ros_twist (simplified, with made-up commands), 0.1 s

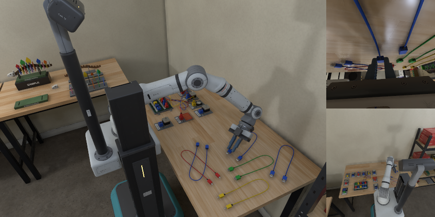R -257 -476 34, -22 67 -71, -95 -30 1, 16. Base. Camera -868 101 910, 76 -27 -60, -38 -92 -7

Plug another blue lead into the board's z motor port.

twist: {linear: {x: 0.065, y: 0.023, z: 0.136}, angular: {x: -0.19, y: 0.55, z: -0.54}}
gripper: {position: 0.000}
cmd_vel: {linear: {x: 0.000, y: 0.000}, angular: {z: 0.00}}
